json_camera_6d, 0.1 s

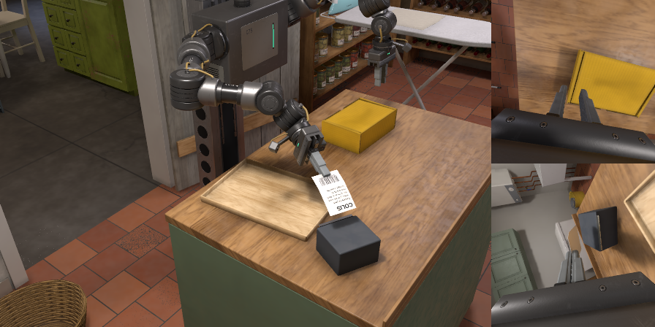R 204 26 1313, 39 76 -52, -12 60 79, 0. L 483 -296 1823, 8 86 51, -68 42 -60, 24. Base. Camera 920, -4 -84 -54
{"right": {"position": [0.204, 0.026, 1.313], "rotation": [-0.914, 0.244, -0.324, -0.122, 0.597, 0.793], "gripper": 0.000}, "left": {"position": [0.483, -0.296, 1.823], "rotation": [0.732, 0.300, -0.612, -0.678, 0.420, -0.603], "gripper": 0.024}, "base": [0.000, 0.000, 0.000]}

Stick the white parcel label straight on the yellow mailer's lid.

{"right": {"position": [0.204, 0.025, 1.313], "rotation": [-0.914, 0.244, -0.323, -0.121, 0.597, 0.793], "gripper": 0.000}, "left": {"position": [0.483, -0.296, 1.823], "rotation": [0.732, 0.300, -0.612, -0.678, 0.420, -0.604], "gripper": 0.024}, "base": [0.000, 0.000, 0.000]}
